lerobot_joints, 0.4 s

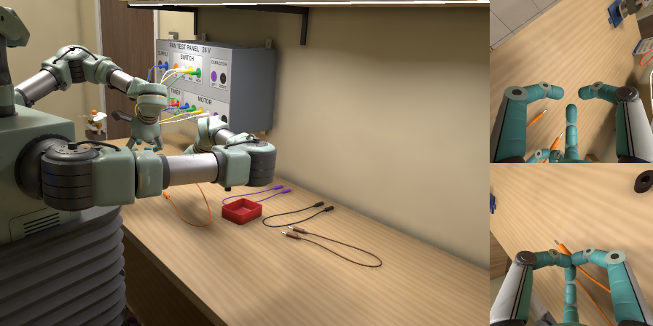R joints 88 29 -88 96 -108 63 -19, 566 9 63, 22 56 -80, -29 -74 -60, 2, tips 0 -8 129, 9 3 132, -9 3 132. L joints 114 16 -108 106 -139 134 99, 496 155 144, 25 55 -80, 33 73 60, 25, tips 0 20 133, 18 -10 133, -18 -10 132. Torso joints 239. Base. Camera -334 -862 533, 77 56 -31, 60 -80 5
{"right_j1.pos": 87.6, "right_j2.pos": 29.2, "right_j3.pos": -88.1, "right_j4.pos": 96.1, "right_j5.pos": -107.8, "right_j6.pos": 62.9, "right_j7.pos": -19.5, "right_grip.pos": 1, "right_thumb_x.pos": 0.0, "right_thumb_y.pos": -7.6, "right_thumb_z.pos": 129.4, "right_index_x.pos": 8.8, "right_index_y.pos": 3.2, "right_index_z.pos": 132.1, "right_middle_x.pos": -9.3, "right_middle_y.pos": 3.4, "right_middle_z.pos": 132.0, "left_j1.pos": 114.2, "left_j2.pos": 15.9, "left_j3.pos": -108.1, "left_j4.pos": 105.6, "left_j5.pos": -138.8, "left_j6.pos": 134.3, "left_j7.pos": 98.6, "left_grip.pos": 17, "left_thumb_x.pos": 0.0, "left_thumb_y.pos": 20.1, "left_thumb_z.pos": 132.7, "left_index_x.pos": 17.9, "left_index_y.pos": -10.5, "left_index_z.pos": 132.9, "left_middle_x.pos": -17.7, "left_middle_y.pos": -10.2, "left_middle_z.pos": 132.5, "t1.pos": 238.9, "forward.pos": 0.0, "left.pos": 0.0, "turn_left.pos": 0.0}

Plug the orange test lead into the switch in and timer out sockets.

{"right_j1.pos": 87.9, "right_j2.pos": 39.2, "right_j3.pos": -86.3, "right_j4.pos": 92.3, "right_j5.pos": -98.4, "right_j6.pos": 66.5, "right_j7.pos": -37.2, "right_grip.pos": 0, "right_thumb_x.pos": 0.0, "right_thumb_y.pos": -1.4, "right_thumb_z.pos": 126.6, "right_index_x.pos": -5.1, "right_index_y.pos": -2.9, "right_index_z.pos": 122.5, "right_middle_x.pos": 4.9, "right_middle_y.pos": -2.7, "right_middle_z.pos": 122.4, "left_j1.pos": 110.3, "left_j2.pos": 3.1, "left_j3.pos": -106.0, "left_j4.pos": 99.8, "left_j5.pos": -138.9, "left_j6.pos": 133.5, "left_j7.pos": 101.2, "left_grip.pos": 17, "left_thumb_x.pos": 0.0, "left_thumb_y.pos": 20.7, "left_thumb_z.pos": 133.1, "left_index_x.pos": 18.5, "left_index_y.pos": -10.6, "left_index_z.pos": 133.2, "left_middle_x.pos": -18.1, "left_middle_y.pos": -10.7, "left_middle_z.pos": 132.8, "t1.pos": 238.8, "forward.pos": 0.0, "left.pos": 0.0, "turn_left.pos": 0.0}
